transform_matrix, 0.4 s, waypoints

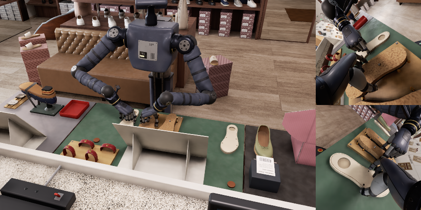R 374 -36 16, 0 1 -100, -6 100 1, 43, tips 15 7 124, 15 86 125, 7 44 70, -10 40 62, -21 39 56. L 385 104 37, 0 -1 -100, -9 100 -1, 51, tips 15 -2 125, 15 -92 125, 6 -44 73, -10 -40 63, -21 -39 58. Camera 1548 599 988, -78 -30 -55, -34 94 -1
right matrix: -0.998 -0.056 0.000 0.374 -0.056 0.998 0.008 -0.036 0.000 0.008 -1.000 0.016; gripper: 0.043; thumb: 0.015 0.007 0.124; index: 0.015 0.086 0.125; middle: 0.007 0.044 0.070; ring: -0.010 0.040 0.062; little: -0.021 0.039 0.056
left matrix: -0.996 -0.094 0.001 0.385 -0.094 0.996 -0.005 0.104 0.000 -0.005 -1.000 0.037; gripper: 0.051; thumb: 0.015 -0.002 0.125; index: 0.015 -0.092 0.125; middle: 0.006 -0.044 0.073; ring: -0.010 -0.040 0.063; little: -0.021 -0.039 0.058

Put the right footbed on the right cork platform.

right matrix: -0.998 -0.056 0.000 0.374 -0.056 0.998 0.007 -0.036 0.000 0.007 -1.000 0.039; gripper: 0.028; thumb: 0.017 0.035 0.121; index: 0.018 0.058 0.121; middle: 0.007 0.044 0.066; ring: -0.010 0.040 0.058; little: -0.021 0.040 0.053
left matrix: -0.996 -0.094 0.001 0.385 -0.094 0.996 -0.005 0.107 0.000 -0.005 -1.000 0.061; gripper: 0.060; thumb: 0.015 0.004 0.125; index: 0.015 -0.098 0.125; middle: 0.006 -0.044 0.074; ring: -0.010 -0.041 0.065; little: -0.021 -0.040 0.060
